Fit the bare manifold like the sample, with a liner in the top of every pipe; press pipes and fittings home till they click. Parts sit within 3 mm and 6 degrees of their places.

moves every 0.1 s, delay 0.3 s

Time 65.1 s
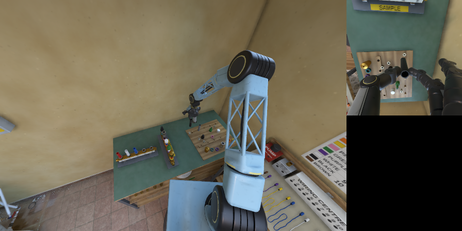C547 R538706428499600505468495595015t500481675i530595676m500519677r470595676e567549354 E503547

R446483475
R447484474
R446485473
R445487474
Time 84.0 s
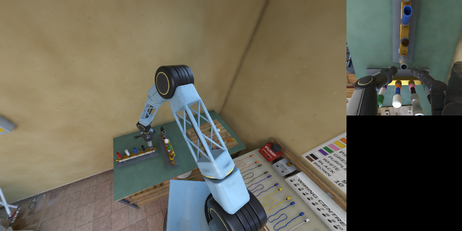C547 R446727382499600504468496595033t500471675i530622659m500527678r470624657e499558349 E503547

hold
Rt500504500i500503497m500495500
Rt500504500m500495500
Rt500504500m500495500
Rt500504500m500495500
Rt500504500m500495500
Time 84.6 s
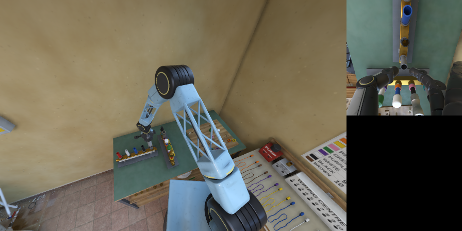C547 R446727382499600504468496595025t500474675i530622660m500522678r470624657e499558349 E503547

Rt500504500m500495500
Rt500504500m500495500
Rt500504500m500495500
Rt500504500m500495500
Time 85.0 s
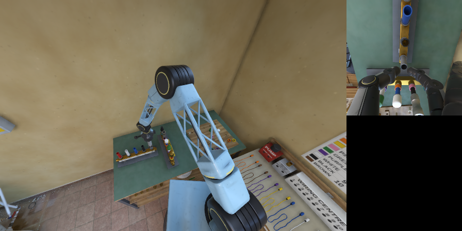C547 R446727382499600504468496595015t500479675i530621660m500517678r470624657e499558349 E503547

Rt500504501m500495500
Rt500504501m500496500
Rt500504500m500497500
Rt500505500
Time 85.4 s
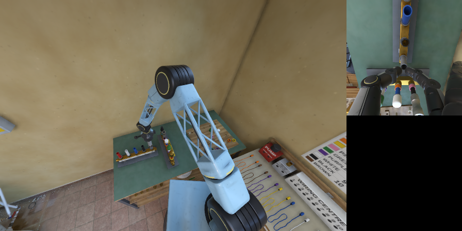C547 R446727382499600504468496595005t500483675i530621660m500511678r470624657e499558349 E503547

Rt500503499m500495498
Rt500512495i500501499m500481491r500496504
Rt500516492i500495504m500474486r500493506
Rt500510495i500488509m500484492r500493506
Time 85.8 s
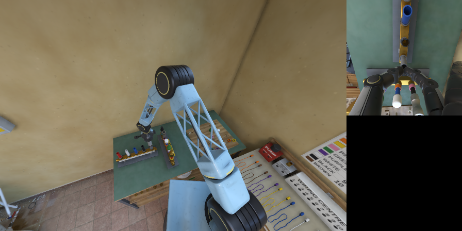C547 R446727382499600504468496595000t500487676i530621660m500508678r470624657e499558349 E503547

Rt500503498i500488509m500494497r500492506
R500500500t500501499i500495503m500497499r500492506
R500504500t500501499i500504497m500498499r500492506
R500508500i500507495r500493505
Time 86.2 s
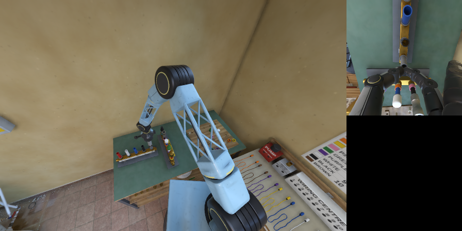C547 R446727382499600504468496595000t500488675i530611668m500506678r470618663e499558349 E503547

R500509501i500509493r500497502
R500509501i500508494r500500499
R500509500t500507497i500507494m500490495e499508505
R500511500t500505498i500508494m500494498r500503498e498509505
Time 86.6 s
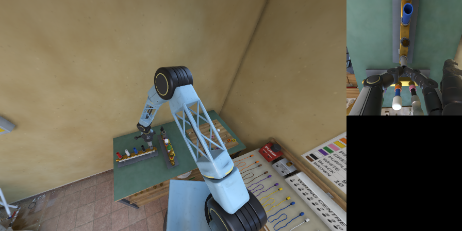C547 R446729382499600504468496595000t500487676i530608670m500507678r470609669e498559350 E503547

R500510501i500509493r500505497
Rr500506497
Ri500507495r500504497
R501509501r500503498
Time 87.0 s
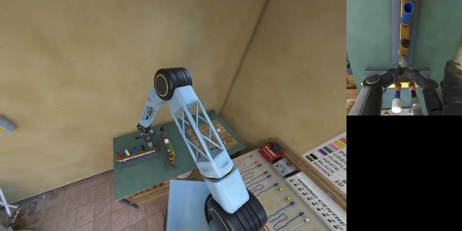C547 R445731383499600505468495595000t500487675i530612667m500505676r470611667e497561351 E503547

Rt500506499m500495499r500502498
R501503502
R501496502i500499500
R501488502t500507498
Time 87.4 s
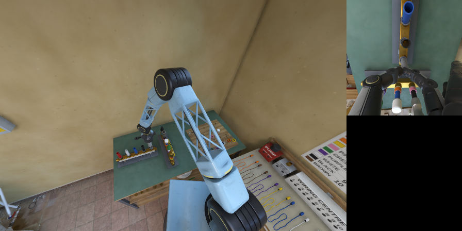C547 R446731382499600505468495595000t500486675i530619662m500504676r470616664e497561351 E503547

R501481501500501500500i500498501
R500485500i500499501m500493497
R499495499t500507497i500499501m500491496r500499501
Rt500508497i500498502m500490495r500498501
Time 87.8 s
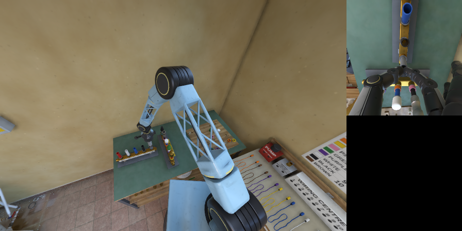C547 R446727382499600504468496595000t500487676i530618662m500506678r470617663e499559350 E503547

Rt500509497i500498502m500489495r500498502
R501497499r500498501
R504484500t500501498i500501499m500498497r500501499
R509471501t500487500i500506495m500515500r500506495
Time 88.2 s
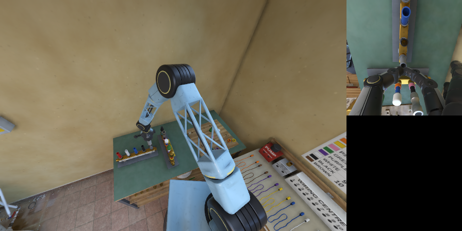C547 R446725382499600504469496595000t500487676i530617664m500506678r470616664e500557349 E503547

R523465503t500477500i500509493m500527501r500510493
R538467505t500477500m500527501
R548476507t500485500m500517500
R554486508i500501499m500507500e542484501
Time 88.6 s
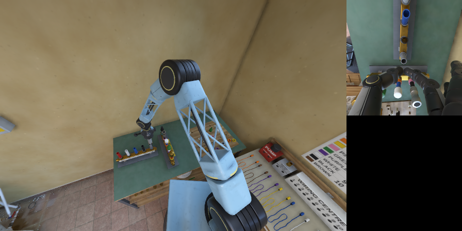C547 R449717383499600505469495595006t500483675i530619662m500512677r470619662e503552347 E503547

R557496508i500502498r500501499
R557501508
R556504508
R556507508
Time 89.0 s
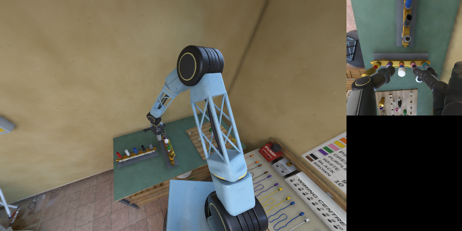C547 R470708386499600505469495595046t500464676i530623659m500534678r470624658e519541344 E503547

R557510508
R558511508
R556512508
R555513507e535507509
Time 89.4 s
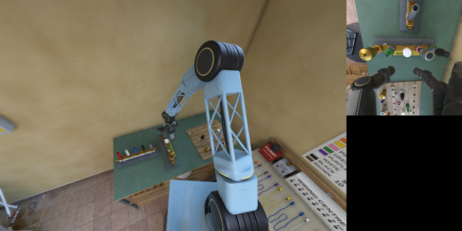C547 R494710389498600504469495595047t500464676i530623659m500534678r470623658e533539346 E503547

R555514507
R555514508
R554515508
R554516508500500499500
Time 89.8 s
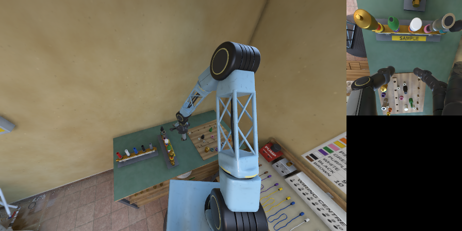C547 R518715392498600504469496595047t500464676i530623659m500534678r470623658e548541349 E503547

R555517508
R554517507
R554516507
R554516507
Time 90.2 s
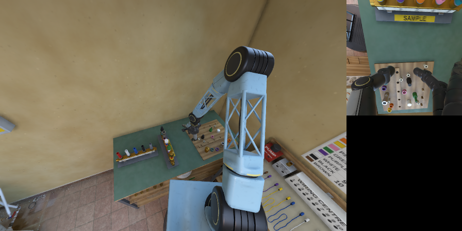C547 R541722395499600504468496595047t500464676i530623659m500534678r470623658e563545352 E503547

R555517508
R555517507e545520499
R554516508
R554516508500500500500
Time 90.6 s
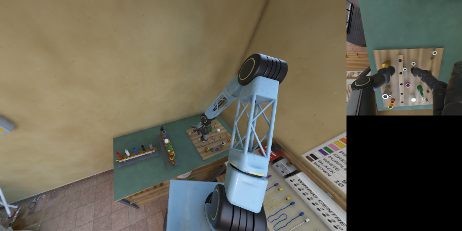C547 R564729398499600504468496595047t500464676i530623659m500534678r470623658e579552354 E503547

R554517507
R554517507
R554517507
R554516508
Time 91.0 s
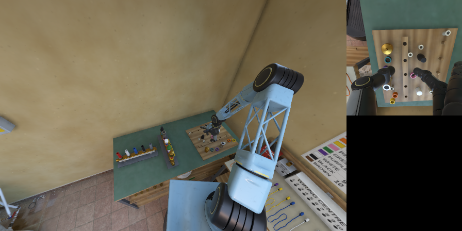C547 R587737402499600503468497595047t500464676i530623659m500534678r470623658e599561352 E503547

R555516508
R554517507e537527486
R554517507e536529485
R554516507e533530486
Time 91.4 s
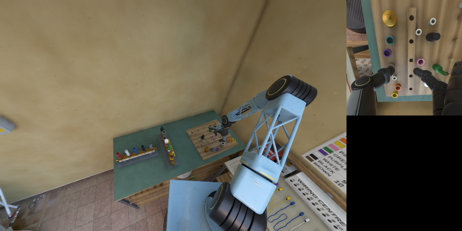C547 R611744405499600503468497595047t500464676i530623659m500534678r470623658e616571348 E503547

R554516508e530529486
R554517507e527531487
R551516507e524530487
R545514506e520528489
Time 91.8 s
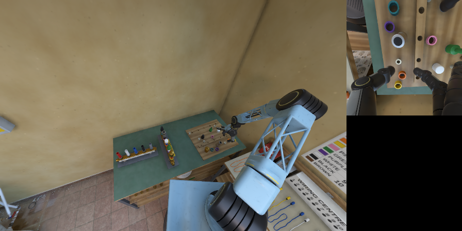C547 R634751408498600503469497595047t500464676i530623659m500534678r470623658e632584342 E503547

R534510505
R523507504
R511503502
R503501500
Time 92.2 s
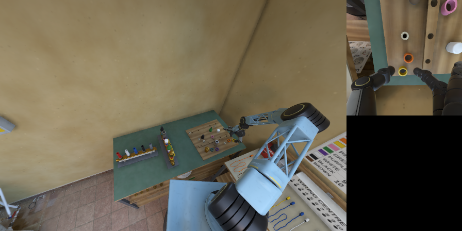C547 R654758410498600503469497595047t500464676i530623659m500534678r470623658e643597336 E503547

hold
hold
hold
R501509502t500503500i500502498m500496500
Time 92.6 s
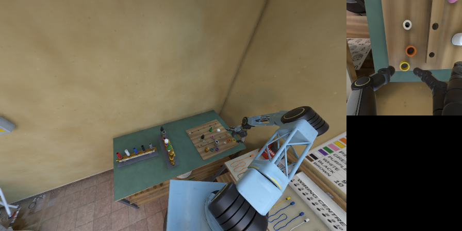C547 R659759411499600503469496595047t500464676i530623659m500534678r470623658e645601335 E503547

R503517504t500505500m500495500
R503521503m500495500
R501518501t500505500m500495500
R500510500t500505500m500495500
